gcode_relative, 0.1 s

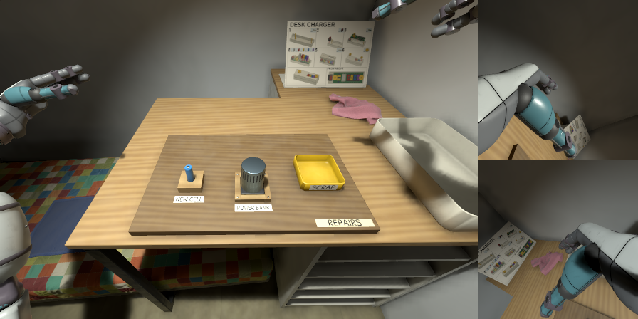R 666 -389 375, 75 14 -65, 7 -99 -14, 119, tips 21 -14 152, 30 130 154, 6 130 155. L 776 322 247, 33 -93 17, -94 -33 7, 119, tips 21 13 152, 30 -130 154, 6 -130 154. Base. Camera 260 -10 435, 72 -9 -69, -12 -99 0

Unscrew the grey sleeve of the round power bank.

M100 (base) -1.3 0.0 0.2
